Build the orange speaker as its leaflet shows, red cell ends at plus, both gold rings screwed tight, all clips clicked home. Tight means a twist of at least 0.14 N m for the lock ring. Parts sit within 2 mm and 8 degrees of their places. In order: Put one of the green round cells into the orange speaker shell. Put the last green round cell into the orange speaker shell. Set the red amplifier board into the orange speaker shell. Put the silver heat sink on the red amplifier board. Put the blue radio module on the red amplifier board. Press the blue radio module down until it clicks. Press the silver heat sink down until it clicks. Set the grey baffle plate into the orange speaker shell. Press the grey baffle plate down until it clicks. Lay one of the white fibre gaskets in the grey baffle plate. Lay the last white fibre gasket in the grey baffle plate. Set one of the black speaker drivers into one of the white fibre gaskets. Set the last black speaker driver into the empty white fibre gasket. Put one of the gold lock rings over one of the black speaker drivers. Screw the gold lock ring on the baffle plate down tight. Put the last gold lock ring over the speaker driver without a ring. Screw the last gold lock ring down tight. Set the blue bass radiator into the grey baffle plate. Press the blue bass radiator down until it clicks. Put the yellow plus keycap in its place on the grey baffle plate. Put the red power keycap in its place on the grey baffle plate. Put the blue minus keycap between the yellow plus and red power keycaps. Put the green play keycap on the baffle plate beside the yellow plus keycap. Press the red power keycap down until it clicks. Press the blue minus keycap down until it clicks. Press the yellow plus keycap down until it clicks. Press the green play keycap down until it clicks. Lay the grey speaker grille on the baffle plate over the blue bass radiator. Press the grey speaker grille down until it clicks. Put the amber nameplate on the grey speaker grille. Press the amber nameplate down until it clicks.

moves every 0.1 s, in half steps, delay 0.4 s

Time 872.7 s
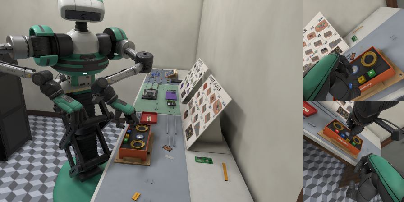C521 R434602438501600501599500486010t518529607i518564608m506544574r490541566l479539560e327536447 L485610449514599497402514510010t518470606i518436608m507456573r490459564l478460558e500551524

hold
hold
hold
hold
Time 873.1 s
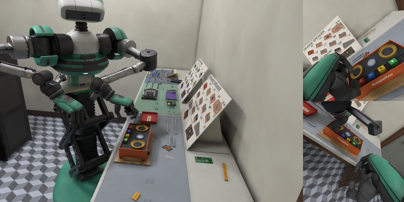C521 R434602438500600500599500486010t518529607i518564608m506544574r490541566l479539560e327536447 L485609463529596496405529510009t518470606i518436608m507457574r490459566l479460559e505549527

L500500500
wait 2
Lt503498501i500498501m500500501
Lt524486502i498481509m499498517r500501505l500500501
Lt542469495i498453508m497474544r498491535l500500514
Lt544453482i503435495m497422545r494448554l493477541
Lt523445470i510443482m499394510r492404531l483435537
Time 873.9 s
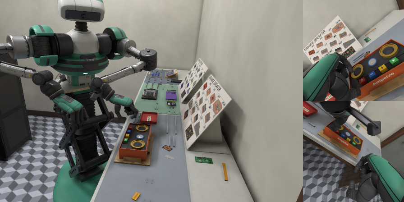C521 R434602438500600500599500486010t518529607i518564608m506544574r490541566l479539560e327536447 L485609464529596497405530509009t518470606i517436608m507457574r490460566l478461560e504549527

Lt499452469i509471485r493405497l479420511
Lt487470480i507491492r498442477l486442489
Lt489489493i502502502m500493493l496477487
Lt496506506i495522517m499520513r501504503l500497498
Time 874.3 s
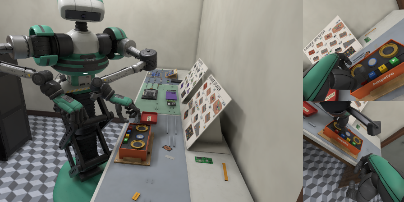C521 R434602438500600500599500486010t518529607i518564608m506544574r490541566l479539560e327536447 L485609464529596497405530509018t558444604i516391617m504431619r488452602l479461577e504549527

Lt496521513i491554527m499568519r503544521l502516510
Lt487535513i492578520m501599488r506589505l511559509
Lt473543504i498569506m503582459r507590466l517575480
Lt470539497i500541497m502541456r505558450l515558462
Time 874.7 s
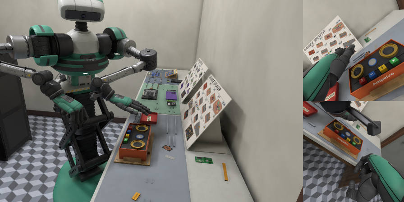C521 R434602438500600500599500486010t518529607i518564608m506544574r490541566l479539560e327536447 L485609464529596497405530509027t558397574i526362602m504349605r482357599l459383590e504549527

Lt478527493i501516496l510522464
Lt490512497i500504499m500502493
Lt495503496m500500495r500500494l501501494
R480500490 Lt498502498i500501500m500500495l500500496
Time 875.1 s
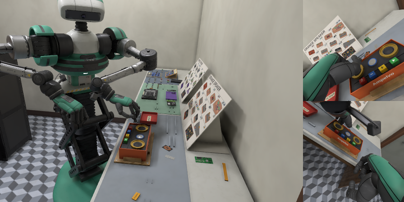C521 R434602438500600500599500486010t518529607i518564608m506544574r490541566l479539560e327536447 L485609464529596497405530509000t544429588i516436628m505447602r488443606l468439599e504549527

R445500473
R424500461 L498500501t499501499r500500499l500499498
R426498461
R447498473
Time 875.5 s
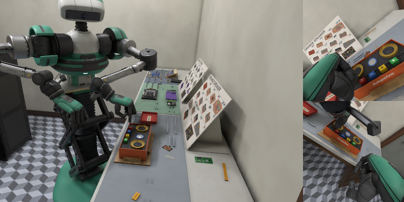C521 R434602438500600500599500486010t518529607i518564608m506544574r490541566l479539560e327536447 L485609464529596497405530509000t523454582i517451625m506457578r490460570l478462564e504549527

R476500487
hold
hold
hold
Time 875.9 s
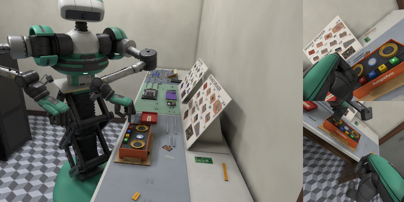C521 R421602431501600500599499486010t518529607i518564608m506544574r490541566l479539560e317538456 L485609464529596497405530509000t521456581i517452625m506457574r490460567l478461560e504549527

hold
L500510500
L499522502498500499500
L499526502
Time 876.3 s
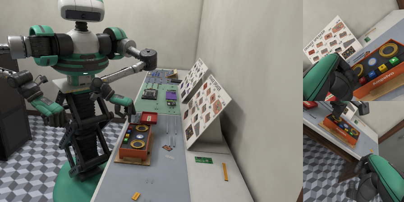C521 R418602429501600500599499486010t518529607i518564608m506544574r490541566l479539560e316539458 L485609464529596497405529509000t521456581i517452625m506457574r490460567l478461560e504549527

L499522502
L500522500
L500524500
L500526500
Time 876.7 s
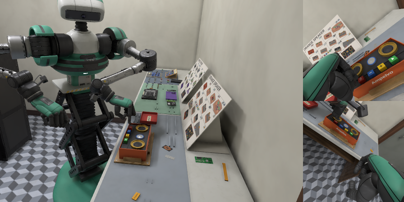C521 R418602429501600500599499486010t518529607i518564608m506544574r490541566l479539560e316539458 L485611464529595497405530509000t521456581i517452625m506457574r490460567l478461560e504550527

L501534502502500501500
L502534501
L504530501
R504502495 L504516501e501498498
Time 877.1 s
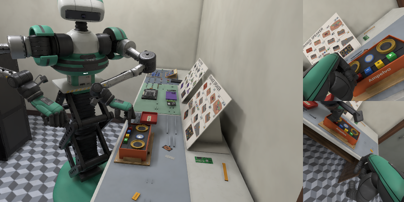C521 R418602430501600500599499486010t518529607i518564608m506544574r490541566l479539560e316539458 L485615464530595496405530509000t521456581i517452625m506457574r490460567l478461560e503552527

L506500502
L504488501i500502499
L501478496
L497480481
